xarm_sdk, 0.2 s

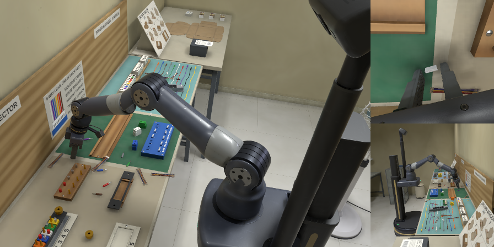R 714 -189 14, 25 8 -96, -31 95 0, 27. Base. Camera 175 737 922, 9 -80 -59, -98 -16 8
arm.set_servo_cartesian([714.1, -188.6, 14.2, -180.0, 15.3, -161.9])
arm.set_gripper_position(212)
base.move(0.0, 0.0, 0.0)

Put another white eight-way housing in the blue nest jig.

arm.set_servo_cartesian([714.4, -189.2, 17.0, -179.8, 15.2, -161.9])
arm.set_gripper_position(210)
base.move(0.1, 0.1, 0.0)
